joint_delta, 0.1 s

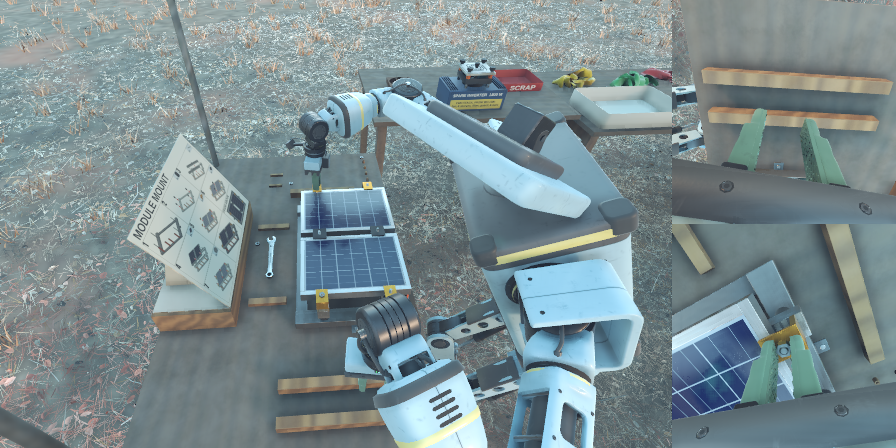R joints 135 49 -109 87 101 -84 39, 568 -334 928, 0 0 -100, -6 -100 0, 14. L joints 98 72 -47 132 100 -110 -31, 365 331 989, 1 0 -100, 100 1 1, 34. Torso joints 378. Base. Camera 405 607 1643, 8 -72 -69, -99 -10 0

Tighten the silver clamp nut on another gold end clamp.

R501499495500502505784493 L498500499500498501499500 B500500500
